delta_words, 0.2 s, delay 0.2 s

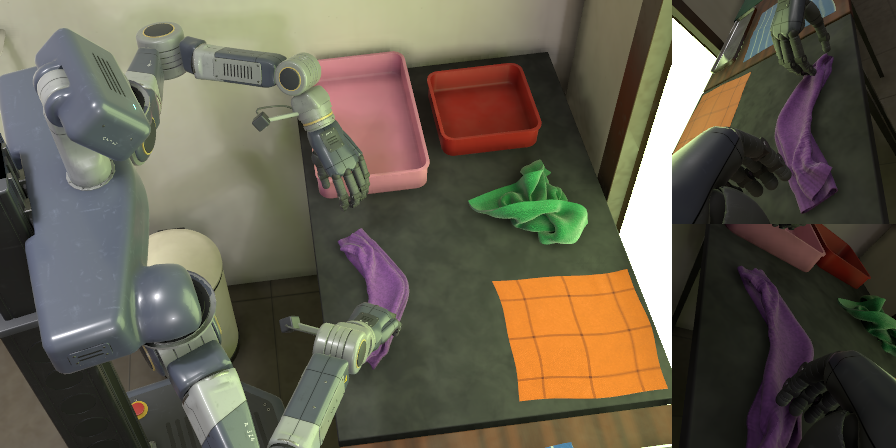R -17 1399 848, 3 100 7, 39 -8 92, 49, tips 15 15 124, 21 80 126, 4 79 125, -12 79 121, -27 82 110. L -65 1331 1139, 4 100 -6, -55 7 83, 54, tips 15 -13 124, 21 -81 125, 4 -81 125, -13 -82 122, -28 -83 109. Base. Camera 1429, -4 78 62, 100 5 0

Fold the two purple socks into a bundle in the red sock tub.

R left 1 down 17 away 3 tipaway 0 close 23t500506500i500491500m500492500r500492500l500492499 L right 0 close 1t500500500i500500500m500500500r500500500l500500500 B500500500
